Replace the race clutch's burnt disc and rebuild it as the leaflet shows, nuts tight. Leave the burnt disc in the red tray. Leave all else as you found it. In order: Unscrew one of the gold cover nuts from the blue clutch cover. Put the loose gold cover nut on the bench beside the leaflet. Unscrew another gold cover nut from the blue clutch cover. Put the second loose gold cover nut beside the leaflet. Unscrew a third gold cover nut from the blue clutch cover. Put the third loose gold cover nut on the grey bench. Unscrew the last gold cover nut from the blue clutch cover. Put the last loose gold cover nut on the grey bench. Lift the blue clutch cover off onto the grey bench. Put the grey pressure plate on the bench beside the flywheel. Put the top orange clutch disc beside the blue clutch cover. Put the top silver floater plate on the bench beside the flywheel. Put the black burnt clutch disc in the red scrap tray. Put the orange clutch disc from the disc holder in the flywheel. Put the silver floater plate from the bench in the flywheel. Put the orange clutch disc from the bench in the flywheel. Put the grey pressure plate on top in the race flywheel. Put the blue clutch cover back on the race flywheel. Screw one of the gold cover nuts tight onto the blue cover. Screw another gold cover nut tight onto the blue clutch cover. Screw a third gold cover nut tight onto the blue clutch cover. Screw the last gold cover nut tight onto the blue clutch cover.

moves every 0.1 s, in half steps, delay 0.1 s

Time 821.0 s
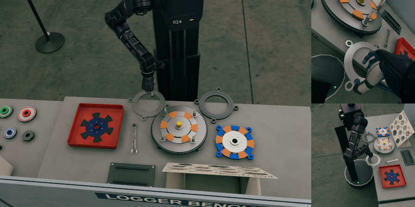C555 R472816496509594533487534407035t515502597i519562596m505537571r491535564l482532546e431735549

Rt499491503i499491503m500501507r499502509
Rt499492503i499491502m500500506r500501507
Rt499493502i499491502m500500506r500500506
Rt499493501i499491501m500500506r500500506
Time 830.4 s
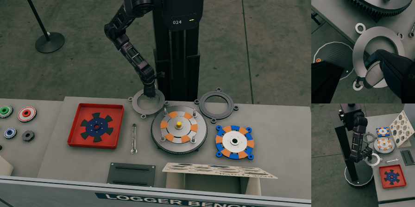C555 R473827502511579560492561421013t512518602i516541601m503545598r490544600l482532546e430742536

Rt503517500i499484489m501493493r502488493
hold
hold
R503498497500500504500t500492500i499495498m499494494r502496497
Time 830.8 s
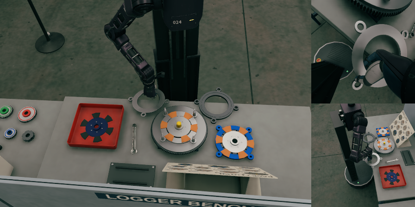C555 R473827502511579560493561421012t513516605i518539600m505544597r489542599l482532546e430742536

R503498497506500509500t500486499i499493496r503494495
R505498496508500510500t499482498i499491495m499495494r502492494
R503500497510500509500t500488498i500489493r501491493
R503502497510500509500t500500499r500493495
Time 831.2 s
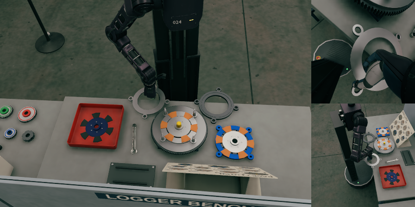C555 R473828501508576564490565424024t512500604i517533597m505540592r491537595l482532546e432744534

R501502497510500509500t501509500i500496497r501496499
R503502497507500508500
R501502497507500506500
Ri501506503r498506503
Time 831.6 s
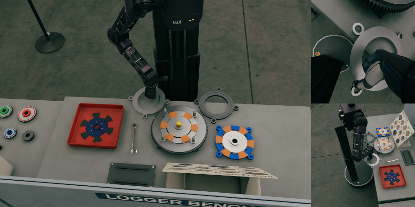C555 R473828501504573569486568428018t513506604i517533597m505540591r492537597l482532546e435746531

Rt499503500i502509504r498508504
Rt498503499i503510504r497510504
Ri503507502r497503501
Rt500501500i500499500r499497499
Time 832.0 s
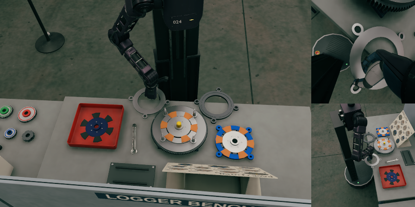C555 R473828502504572569486569429021t512509604i519542601m506542594r490546600l482532546e435746531

Rt500493501i498496499m501502503r501494498
Rt501483501m501504504
Rt502479499i499496499m501504504r501497498
Rt502479496i499492497m500502504r501496497
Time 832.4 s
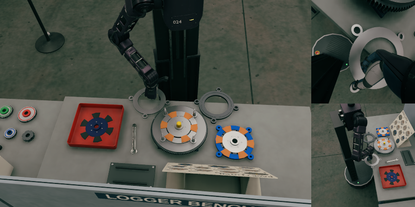C555 R473828502504572569486569429036t513494604i518543603m506544597r490542599l482532546e435746531

Rt501485494i499488494m499500503r501495496
Ri499485492m498498501r501494496
Ri500484490m498496497r500495497
Ri501487491m499497494r499499500
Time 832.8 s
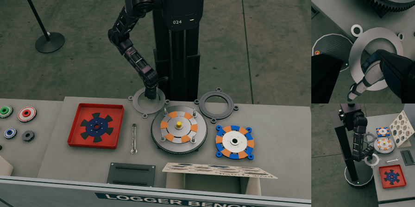C555 R473828501504572569486569429047t514480599i516536600m505543599r491537595l482532546e435746531

Ri500491492m500499495r499503502
R504498499i500498496m501502496r500504503
Ri501504501m502505499
Ri503510504m503507503r500502501
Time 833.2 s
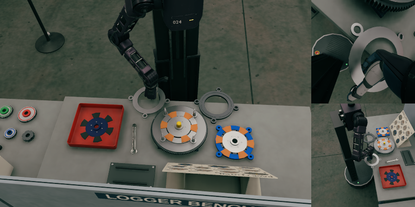C555 R473828502504572569486569429045t514480599i517535598m505540592r491539597l482532546e435746531

Ri504510505m503509507
Ri501507504m503507507
Ri497498501m502504505
Ri496491499m500500503r500496498
